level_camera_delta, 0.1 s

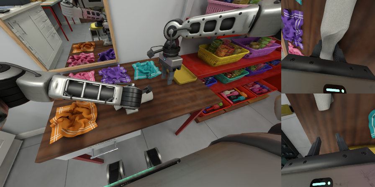R 130 317 358, 5 99 -15, -31 16 94, 47. L -65 395 282, -18 82 54, 26 57 -78, 35. Base. Head -17 50. Camera 1160, 0 77 64, 100 0 0

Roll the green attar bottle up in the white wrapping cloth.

R504500499504500502506 L501501499486500495494 B500500500
